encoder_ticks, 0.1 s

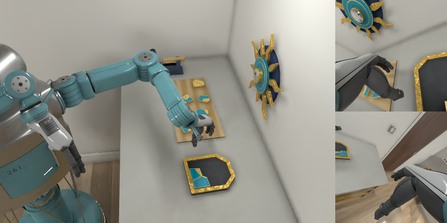R joints 147 3 -83 94 -81 97 -88, 404 66 319, 0 0 -100, 100 0 0, 96, tips 15 -12 123, 21 106 124, 4 106 125. L joints 115 73 -104 99 59 -103 112, 488 535 74, 1 1 -100, 1 -100 -1, 67, tips 15 -6 124, 24 -88 126, 7 -88 126. Torso joints 212. Camera 947 -83 966, -52 49 -70, 71 71 -2
3723,2079,1103,3120,1121,3147,1052,96,15,-12,123,21,106,124,4,106,125,3361,2883,862,3175,2720,876,3326,67,15,-6,124,24,-88,126,7,-88,126,212

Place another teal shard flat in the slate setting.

3724,2078,1103,3120,1121,3147,1052,96,15,-12,123,21,106,124,4,106,125,3356,2952,875,3145,2716,837,3349,68,15,-5,124,24,-88,126,7,-89,126,212
